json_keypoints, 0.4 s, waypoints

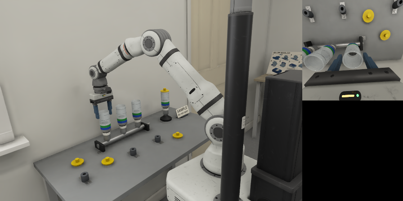R 643 210 186, 0 0 -100, -15 99 0, 66. Base. Camera -382 613 585, 78 -54 -30, -58 -81 -6
{"arm": {"points": [643.3, 210.9, 305.6, 649.3, 167.9, 185.8, 636.7, 252.8, 185.5]}, "base": [0.0, 0.0, 0.000]}

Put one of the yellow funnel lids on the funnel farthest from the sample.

{"arm": {"points": [641.5, 216.7, 344.4, 647.1, 175.0, 224.5, 635.0, 258.2, 224.4]}, "base": [0.3, 0.0, 0.000]}
